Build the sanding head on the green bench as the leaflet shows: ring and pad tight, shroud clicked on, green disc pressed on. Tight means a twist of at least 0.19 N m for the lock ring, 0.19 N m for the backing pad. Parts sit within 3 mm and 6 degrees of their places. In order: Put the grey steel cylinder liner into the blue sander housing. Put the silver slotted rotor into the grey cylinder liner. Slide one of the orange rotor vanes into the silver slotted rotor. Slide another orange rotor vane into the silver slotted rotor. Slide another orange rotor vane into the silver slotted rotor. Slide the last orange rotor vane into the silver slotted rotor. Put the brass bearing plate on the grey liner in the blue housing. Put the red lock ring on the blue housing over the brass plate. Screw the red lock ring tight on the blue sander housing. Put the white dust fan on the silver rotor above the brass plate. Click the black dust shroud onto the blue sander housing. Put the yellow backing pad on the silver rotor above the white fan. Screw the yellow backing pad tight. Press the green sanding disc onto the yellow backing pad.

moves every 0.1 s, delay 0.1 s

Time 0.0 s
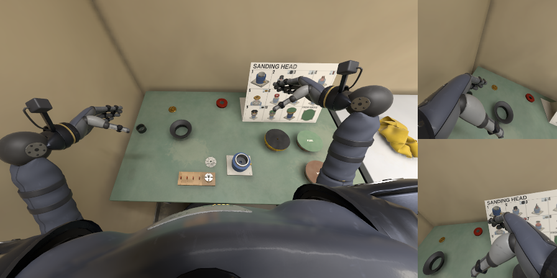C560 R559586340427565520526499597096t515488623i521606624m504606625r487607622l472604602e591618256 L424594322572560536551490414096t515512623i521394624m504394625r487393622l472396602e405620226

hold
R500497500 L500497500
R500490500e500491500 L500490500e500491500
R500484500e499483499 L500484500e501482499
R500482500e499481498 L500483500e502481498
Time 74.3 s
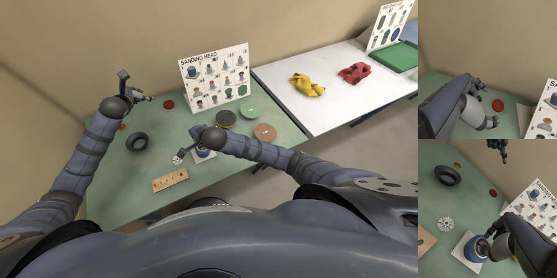C560 R485635318500600500447500585005t515532624i515561626m507544574r490540566l478539560e574613287 L429610368546566559579500439040t515491624i515416625m506457574r490460566l479461560e392607256

R478507482500481500500
R478506482500481501500
R478506483500482501500
R478506483500482500500
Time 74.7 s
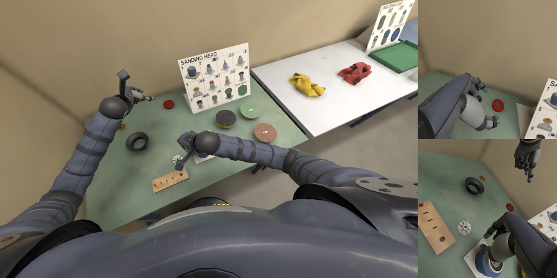C560 R475638310500600500425500566005t515532624i515561626m507544574r490540566l478539560e571613289 L429610368546566559579500439040t515491624i515416625m506457574r490460566l479461560e392607256

R478506483500482500500e489496509
R478506483499482501500
R478507483499482501500
R478507483500482500500
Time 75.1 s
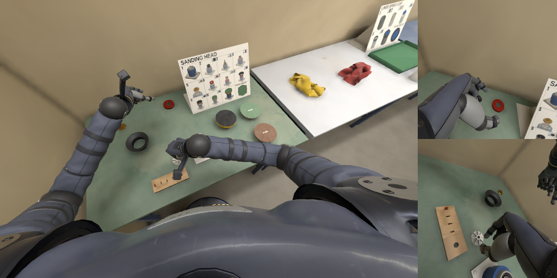C561 R465641303500600500410500543005t515532624i515561626m507544574r490540566l478539560e566612292 L429610368546566559579500439040t515491624i515416625m506457574r490460566l479461560e392607256

R478506483500482500500
R478506483500482501500
R478506483500482501500
R478506483500482500500
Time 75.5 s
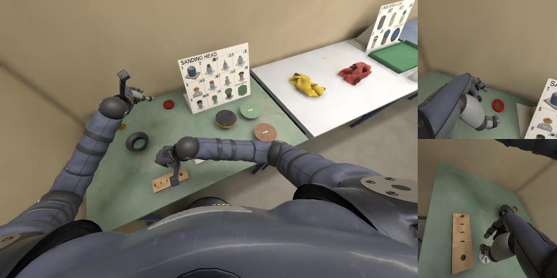C560 R455644295500600500401500517005t515532624i515561626m507544574r490540566l478539560e558611295 L429610368546566559579500439040t515491624i515416625m506457574r490460566l479461560e392607256

R479506483499482500500
R479506483499482501500
R478506483500482501500
R478506483500482500500
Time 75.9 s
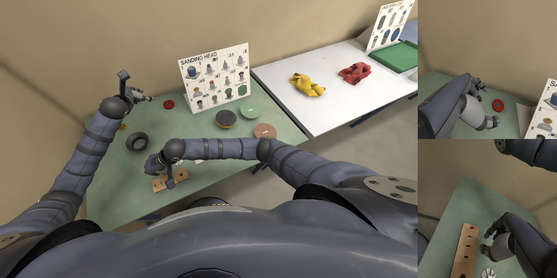C561 R445647288500600500401500489005t515532624i515561626m507544574r490540566l478539560e549608298 L429610368546566559579500439040t515491624i515416625m506457574r490460566l479461560e392607256

R480505484500484500500
R483506486500486500500e478488508
R488508490500489500500e483486510
R492511495499493501500e490492504
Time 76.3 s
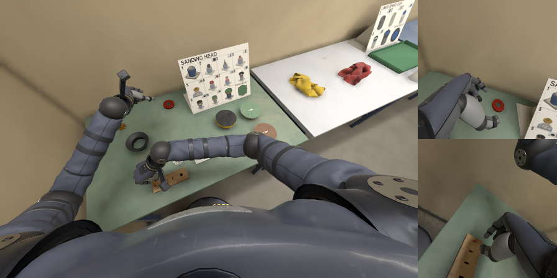C560 R437650281501600501406501466005t515532624i515561626m507544574r490540566l478539560e538604301 L429610368546566559579500439040t515491624i515416625m506457574r490460566l479461560e393607257

R496512497499497501500
R500511499
R501506500
R501502500
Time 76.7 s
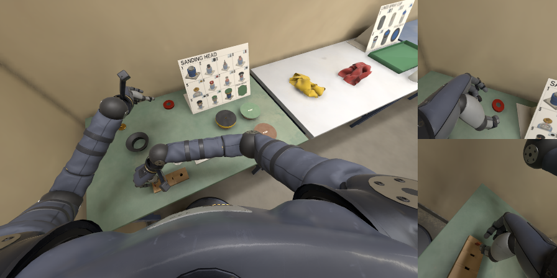C560 R435655280500600500408500462005t515532624i515561626m507544574r490540566l478539560e535603301 L429610368546566559579500439040t515491624i515416625m506457574r490460566l479461560e392607256

hold
hold
R500507500
R500514499
R500514499
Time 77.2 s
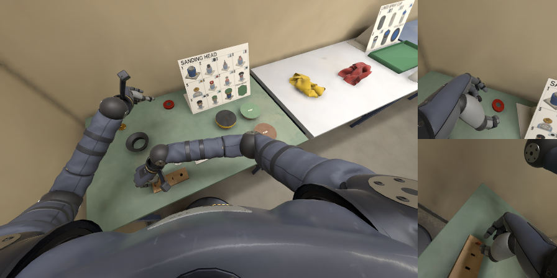C561 R435656280500600500408500462005t515532624i515561626m507544574r490540566l478539560e535604300 L429610368546566559579500439040t515491624i515416625m506457574r490460566l479461560e392607256

R500511500
R500508500
R500505500
hold
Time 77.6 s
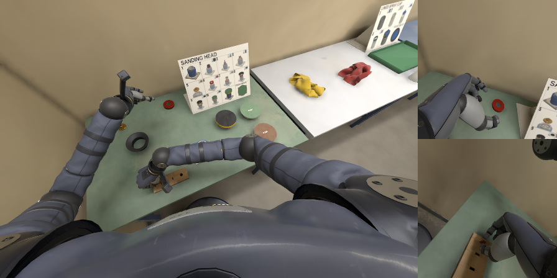C560 R435661280500600500408500462005t515532624i515561626m507544574r490540566l478539560e535605299 L429610368546566559579500439040t515491624i515416625m506457574r490460566l479461560e392607256

hold
Rt500503500i501495500
Rt500504500i501494500
Rt500504500i501494500
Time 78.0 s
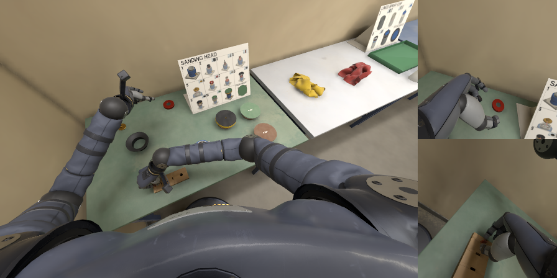C560 R435662280500600500408500462003t515533624i516559626m507544574r490540566l478539560e535606298 L429610368546566559579500439040t515491624i515416625m506457574r490460566l479461560e392607256

Rt500504500i501494499
Rt500504500i501495499
Rt500504500
Rt500501499i500498499
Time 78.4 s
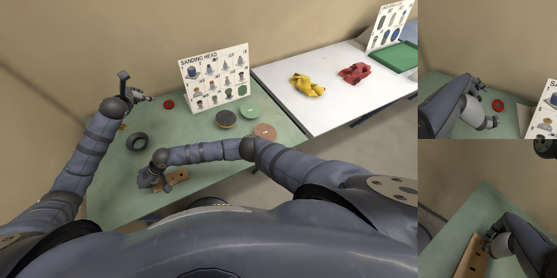C560 R435662280500600500408500462000t515537624i517553626m507544574r490540566l478539560e535606298 L429610368546566559579500439040t515491624i515416625m506457574r490460566l479461560e392607256

Rt501505498i501494498m500500499r500500499l501500499
Rt501509496i501490496m500500497r500500497l501500497
Rt501510497i501489496
Rm500500497r500500497l501500497
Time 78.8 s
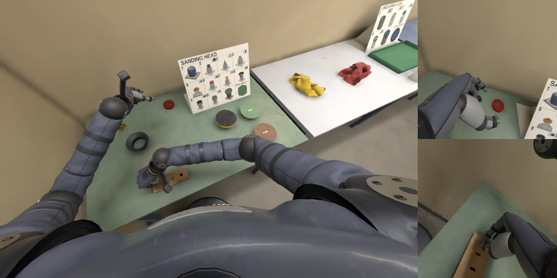C560 R435662280500600500408500462000t515539624i517552625m507544572r490540564l479539558e535606298 L429610368546566559579500439040t515491624i515416625m506457574r490460566l479461560e393607256

Ri502490496m500500497r500500497l501500497
Rm500500497
Rm500500497r500500497l500500498
Rm500500497r499500497l500500498
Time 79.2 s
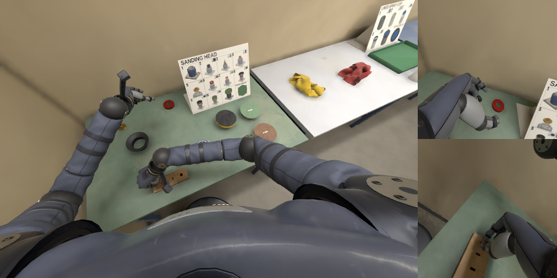C560 R435662280500600500408500462000t515539624i517552625m507544568r491540561l480539555e535606298 L429610368546566559579500439040t515491624i515416625m506457574r490460566l479461560e393607256

R500498500
R501488500m500500497r500501498l500501498
R502478501500501500500
R506477505500505500500
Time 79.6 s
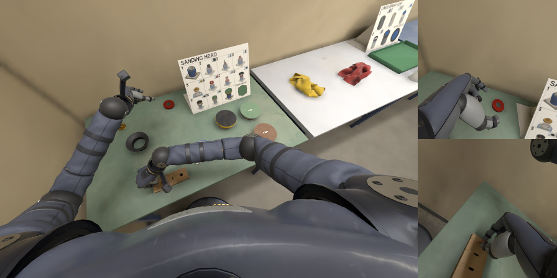C560 R435658280500600500407500462000t515539624i517552625m507544565r490540558l479540552e535605299 L429610368546566559579500439040t515491624i515416625m506457574r490460566l479461560e393607256

R512481509500511500500m500501498r499501499l500501499
R517485513500515500500
R519489515500517500500
R520491516500518499500r500501499l500501499
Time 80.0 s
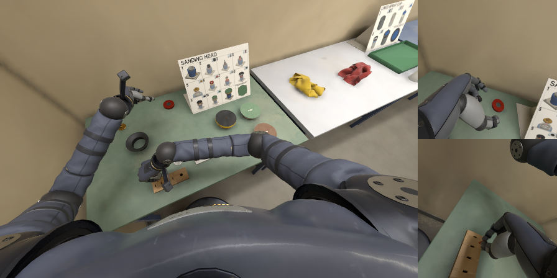C561 R441650284499600500402499479000t515539624i517552625m507545563r490541557l478541551e542605301 L429610368546566559579500439040t515491624i515416625m506457574r490460566l479461560e392607256

R519491516500518499500
R519491516500518500500
R520491516500518500500
R520490516501518500500
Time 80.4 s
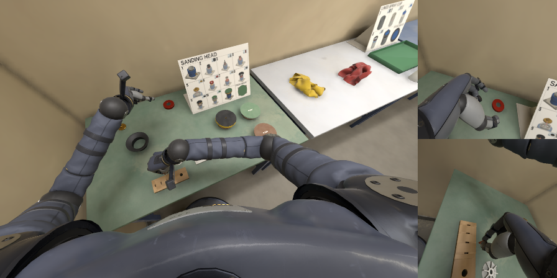C561 R450646292499600500400499507000t515539624i517552625m507545563r490542556l478542551e552607300 L429610368546566559579500439040t515491624i515416625m506457574r490460566l479461560e393607256

R519491516501518499500
R519491516500518499500
R519491516500518500500
R520491516500518500500e514502497
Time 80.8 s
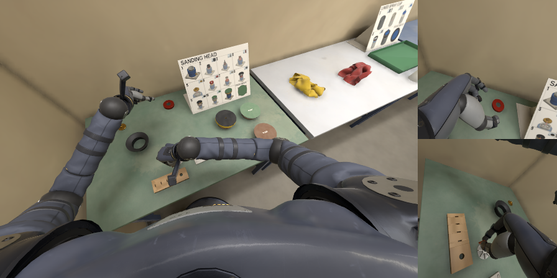C560 R458642299500600500406500534000t515539624i517552625m507545563r490542556l478542551e560609297 L429610368546566559579500439040t515491624i515416625m506457574r490460566l479461560e392607256

R520491516500518499500e512501498
R520490516500518499500e510501496
R519491516500518500500e509502495
R519491516501518500500
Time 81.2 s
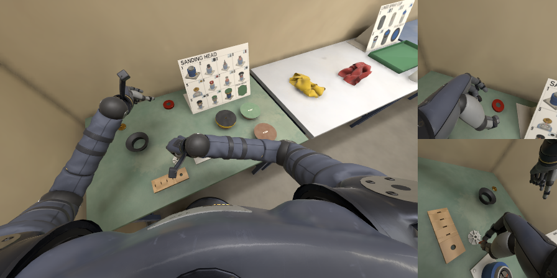C561 R467638306500600500419500558000t515539624i517552625m507545563r490542556l478542551e565610295 L429610368546566559579500439040t515491624i515416625m506457574r490460566l479461560e392607256

R519491515501518499500
R519490516500518499500
R520491516500518500500
R520491516500518500500t502510497r500501500
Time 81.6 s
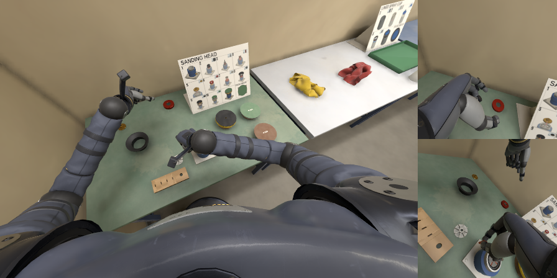C560 R476634313500600500438500579000t515539624i517552625m507545563r490542556l478542551e568610293 L429610368546566559579500439040t515491624i515416625m506457574r490460566l479461560e392607256

R519491516500518499500
R517491515500516499500
R515493513500514499500
R513497510500512500500
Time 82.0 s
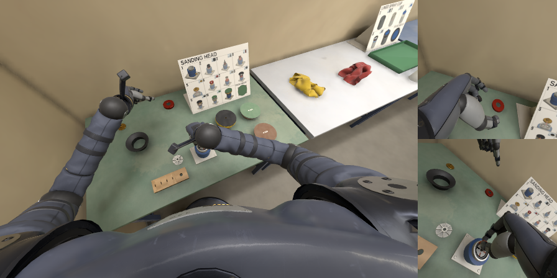C560 R484630320500600500460500592000t515539624i517552625m507545563r490543556l478542551e570611292 L429610368546566559579500439040t515491624i515416625m506457574r490460566l479461560e392607256

R509501507501509500500
R505506504e503499500
R501509501
R500507500
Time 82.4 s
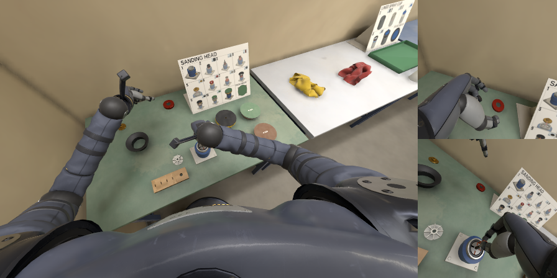C560 R487631322500600500470500595000t515539624i517552625m507545563r490543556l478542551e571611291 L429610368546566559579500439040t515491624i515416625m506457574r490460566l479461560e392607256

hold
hold
hold
R501504501500501500500
R501508501500503500500
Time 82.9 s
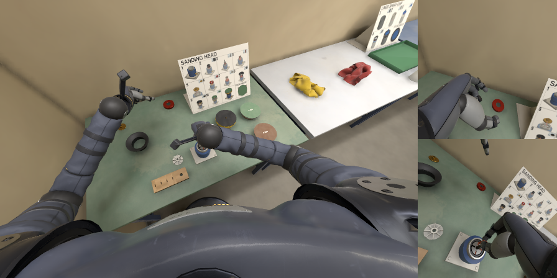C560 R487632322500600500470500595000t515539624i517552625m507545563r490543556l478542551e571611291 L429610368546566559579500439040t515491624i515416625m506457574r490460566l479461560e392607256

R500513501
R500515500
R500515500
R500514500
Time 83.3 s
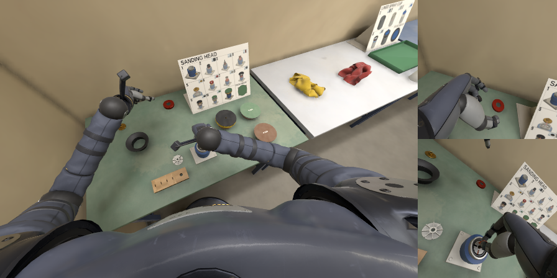C561 R487637322500600500473500596000t515539624i517552625m507545563r490543556l478542551e572613289 L429610368546566559579500439040t515491624i515416625m506457574r490460566l479461560e392607256

R501510500
R501506500
hold
hold
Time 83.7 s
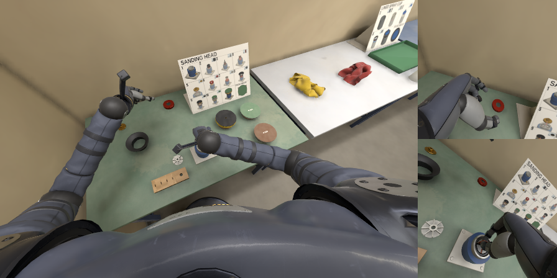C561 R488642323500600500473500596000t515539624i517552625m507545563r490543556l478542551e573614287 L429610368546566559579500439040t515491624i515416625m506457574r490460566l479461560e392607256

hold
R499501499
R499502499
R500503500
R500504500
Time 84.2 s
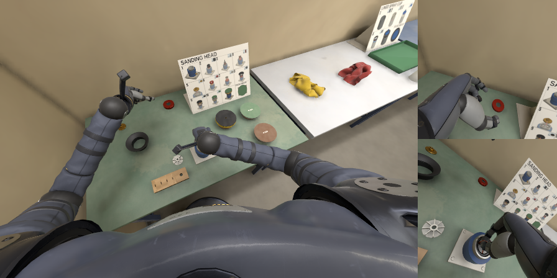C560 R487643322500600500473500596000t515539624i517552625m507545563r490543556l478542551e573614287 L429610368546566559579500439040t515491624i515416625m506457574r490460566l479461560e392607256

R500504500
R500503500
hold
hold
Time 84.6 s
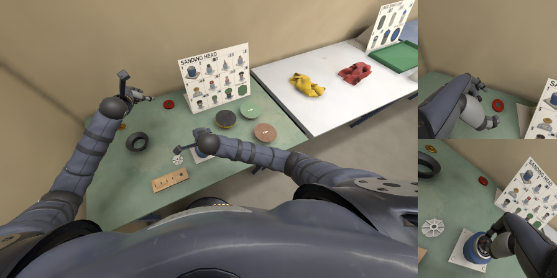C560 R487644322500600500473500596000t515539624i517552625m507545563r490543556l478542551e573614286 L429610368546566559579500439040t515491624i515416625m506457574r490460566l479461560e392607256

R500500500
hold
R500501500
R500504500
R500508500t502508498i501493498
R500506500t500503499i500498499
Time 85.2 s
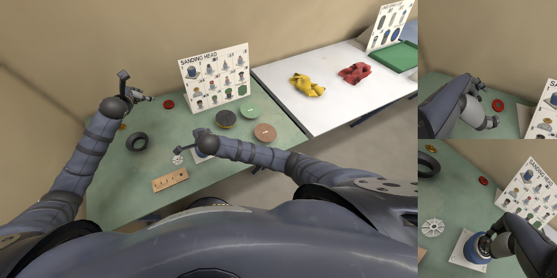C560 R487645323500600500473500596000t515539624i517552625m507545563r490543556l478542551e573614286 L429610368546566559579500439040t515491624i515416625m506457574r490460566l479461560e392607256

R500503500t500499500i500501500
Rt500497500i500502500
Rt500496500i500503500
Rt500496500i499504500
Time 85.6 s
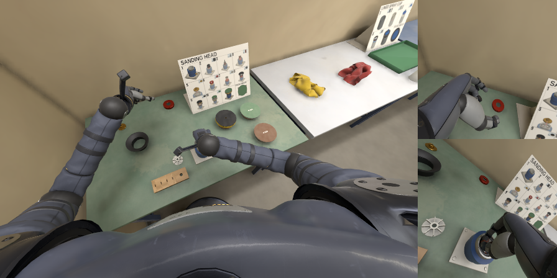C560 R487647323500600501473499596000t515537624i517553625m507545563r490543556l478542551e573614285 L429610368546566559579500439040t515491624i515416625m506457574r490460566l479461560e392607257

Rt500495500i499508500m500499505r500499502l500498504
Rt500494500i498509500m500499504r500498506l500499503
Rt500494500i498508500m500499508r500499504l501498506
Rt500495501i498507501m500500504r500499503l500499503
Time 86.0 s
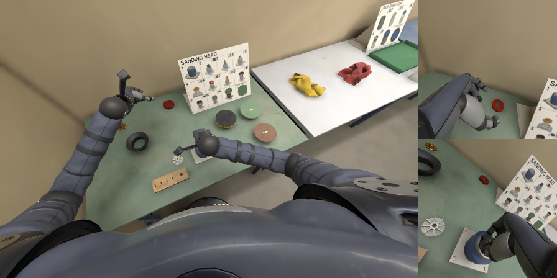C560 R487647323500600500473500596003t515533624i516559624m507544566r490542559l478541553e573615285 L429610368546566559579500439040t515491624i515416625m506457574r490460566l479461560e392607256

Rt500498501i499504501m499500508r500499505l501499505
Rt501503500i500499500m499500505 Li500499500
R500502500t502508499i501494499m500500502r500500501l501500500 Lt500504501i502494501m500499510
Rt502511497i502490497m500501498r500500497l501500497 Lt500512501i505486501m499488532
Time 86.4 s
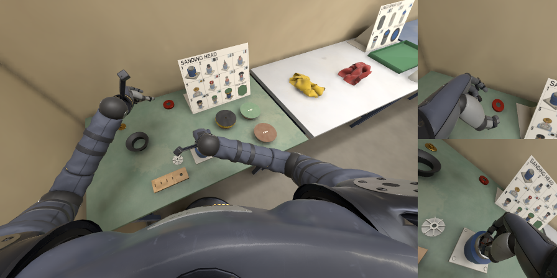C560 R487646323500600501473499596006t514532624i515562625m506543570r490540565l479539559e573614286 L429610368546566559579500439040t515491624i515416625m506457574r490460566l479461560e392607257

Rt501509497m500500497 Lt500517500i506485500m499459547
Rt500506498i500495498m500500497r500500497l501500498 Lt500516498i506486498m500446538
Rm500500497r500500497l500500498 Li504491498m501451518
Ri500498500m500500497l500500498 Lm501473503
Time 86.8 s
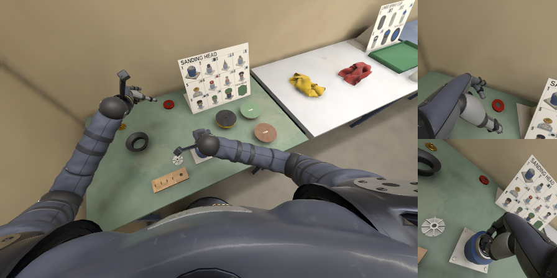C561 R487647322500600500473500596000t516541622i517554622m506543567r490540562l479539556e573614285 L429610368546566559579500439083t515508624i521399626m505422622r490460566l479461560e392607256

Rm500500497r500500497l500500498 Lm501488500
Ri500497499m500501498l500501498
Rt500491503i499508503m500500510r500500507l500500506
R500497500r499502506 L497502500499501501500t500488501i500508501m500508499
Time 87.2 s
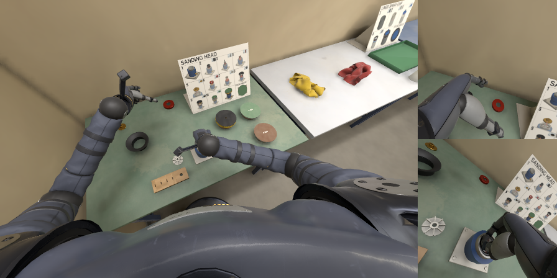C560 R487647322500600500473500596000t516541622i517553623m507544564r491540558l479540553e573615285 L429610368546566559579500439096t515512623i523395624m506394626r490460566l479461560e392607256

R500491500i499507502r499501506 L490507500498502503500t500484501i500512501m500512499
R501482500r500500502e498495509 L481513500496505506500t500485501i500511500m500511500
R501469501 L472519500493508509500t500488500m500513500
R506465505498499503500 L467523500492509511500t500487500i501508499m500513500
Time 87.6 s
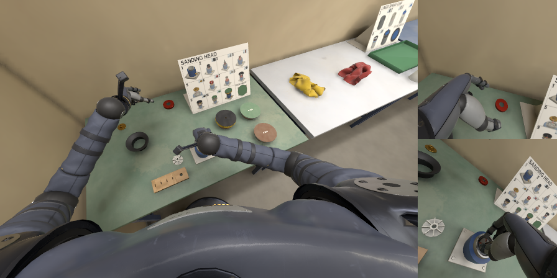C560 R487643322500600500473499596005t516533625i516561625m507544574r490541565l479539560e573614287 L424613368544571555577502436077t515497624i523407626m506404625r490460566l479461560e389605255

R517470511496499509500 L464525499491510512500t500487500i501511500m500512500
R528478516495498514500 L463525499491510513500t500488500i500512500m500512500
R534483519494497516500 L464525499491510513500t500490500i500512500m500512500
R536485520493498517500 L465526500491511513500i500512500m500511500
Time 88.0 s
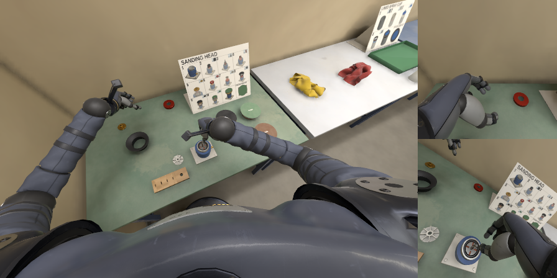C560 R494630326488599496471500596005t516533625i516561625m507544575r490540566l479539560e583609288 L409624367537584539566506425049t515483625i524418625m506420625r490460566l479461560e382597254

R534485520493498518500 L464527500491511513500t500498500i500505500m500505500
R533486520494498518500e547473483 L463527499491510513500t500498500i500505500m500503500e493486507
R534486521494498518500e542471484 L462527499491510513500t500496499m500502499
R534486521493497518500 L464525499491510513500t500499500m500501500
